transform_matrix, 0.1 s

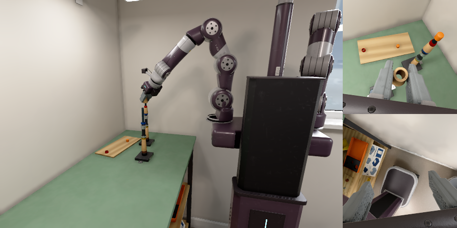R 285 -194 288, 24 36 -90, 51 -84 -20, 94. L 105 593 332, 38 58 -72, 84 -55 0, 25. Base. Camera -831 231 504, 94 21 -25, 22 -98 0
right matrix: 0.825 0.511 0.244 0.285 0.412 -0.837 0.359 -0.194 0.387 -0.195 -0.901 0.288; gripper: 0.094
left matrix: 0.396 0.838 0.376 0.105 0.604 -0.546 0.581 0.593 0.692 -0.003 -0.722 0.332; gripper: 0.025
base: 0.000 0.000 0.000

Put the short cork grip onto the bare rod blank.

right matrix: 0.824 0.511 0.244 0.285 0.412 -0.837 0.360 -0.194 0.388 -0.197 -0.900 0.288
left matrix: 0.372 0.856 0.358 0.066 0.625 -0.516 0.585 0.558 0.686 0.006 -0.728 0.338; gripper: 0.016
